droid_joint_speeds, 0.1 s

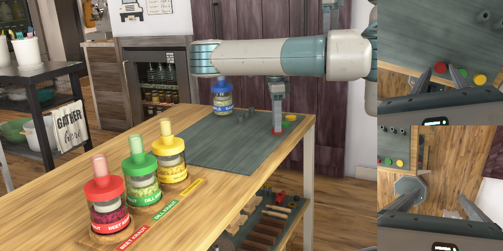R joints 117 86 -82 128 -65 116 -132, 348 -465 277, 0 0 -100, 0 -100 0, 128. L joints 90 11 -99 119 -94 82 -47, 428 -36 36, 0 0 -100, 43 -90 0, 58. Torso joints 630. Base. Camera -35 1207 532, 53 -78 -34, -84 -53 -10

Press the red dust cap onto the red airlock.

[0.00, 0.00, 0.00, 0.00, 0.00, 0.00, 0.00, 0.00, -0.03, 0.00, -0.04, -0.01, -0.05, -0.02, 0.00, 0.55, 0.000, 0.000, 0.000, 0.00]
